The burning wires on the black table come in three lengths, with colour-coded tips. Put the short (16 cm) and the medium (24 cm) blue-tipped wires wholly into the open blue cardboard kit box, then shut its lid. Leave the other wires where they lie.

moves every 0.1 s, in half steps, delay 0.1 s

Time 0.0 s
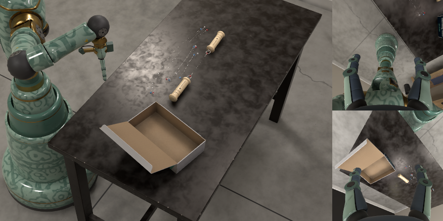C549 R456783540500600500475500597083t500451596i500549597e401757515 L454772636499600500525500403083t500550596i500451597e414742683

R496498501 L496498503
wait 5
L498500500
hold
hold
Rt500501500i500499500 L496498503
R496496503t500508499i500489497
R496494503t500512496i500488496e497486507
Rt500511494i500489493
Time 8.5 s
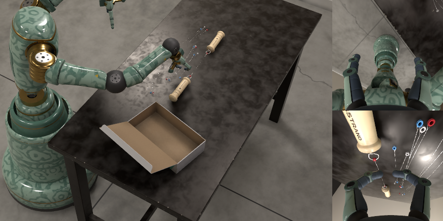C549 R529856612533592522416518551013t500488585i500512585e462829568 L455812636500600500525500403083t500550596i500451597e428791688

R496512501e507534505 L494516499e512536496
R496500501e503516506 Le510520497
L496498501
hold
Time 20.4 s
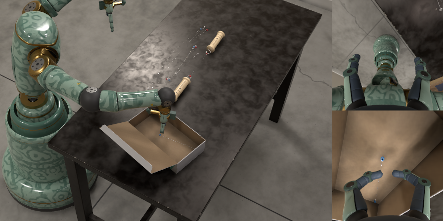C549 R508857537498600498516502599013t500487584i500512585e446814533 L454815636499600500525500403083t500550596i500451597e430798687

R483468539502464500500
R486472540502464500500
R488474542502464500500
R490474544502466500500
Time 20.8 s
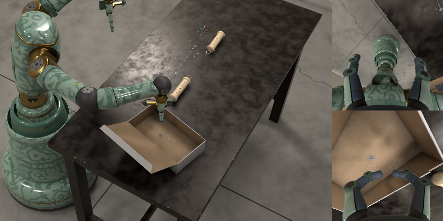C549 R505851546499600499488501599013t500487584i500512585e444812531 L454815636499600500525500403083t500550596i500451597e430798687

R494478545502466500500e510484517
R495480547502464500500
R497482551502464500500
R499486553502464500500
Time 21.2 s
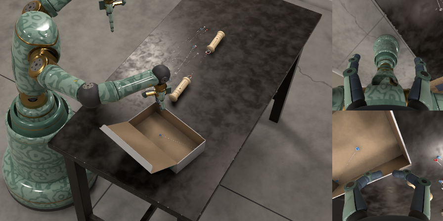C549 R504847555500600500462500593013t500487584i500512585e445810533 L454815636499600500525500403083t500550596i500451597e430798687

R501488552500464500500
R501490552500464500500
R502492554500466500500
R504494556502466500500
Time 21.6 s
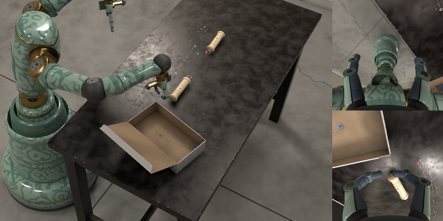C549 R505845567499600500439499579013t500487584i500512585e448808538 L454815636499600500525500403083t500550596i500451597e430798687

R506498556502464500500e524492539
R506502556500464500500e522492541
R508502555500466498500
R508506553500464498500
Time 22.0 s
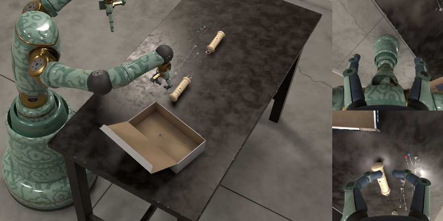C549 R507845579499600501420499560013t500487584i500512585e452806545 L454815636499600500525500403083t500550596i500451597e430798687

R508508553500464500500
R510512553500466500500
R510516553500464500500
R509518551500464500500
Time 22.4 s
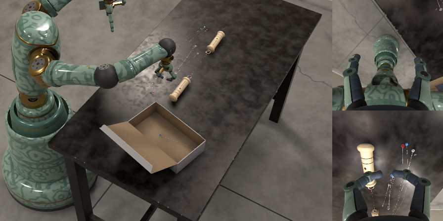C549 R510847590499600500407499537013t500487584i500512585e457807554 L454815636499600500525500403083t500550596i500451597e430798687

R509520549500466500500
R509524547500466498500
R511528547500464498500
R510532543500464500500
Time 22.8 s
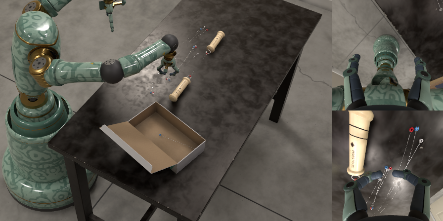C549 R513853601499600500401499510013t500487584i500512585e461810563 L454815636499600500525500403083t500550596i500451597e430798687

R507534537500466500500e513518547
R504526528500474498500
R500512514500486498500
R499504504
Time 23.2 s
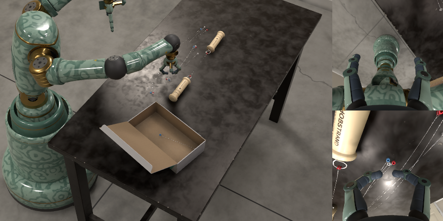C549 R515859608500600500401500488013t500487584i500512585e463814571 L454815636499600500525500403083t500550596i500451597e430798687

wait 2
R496498501
hold
R495504497
R496516488
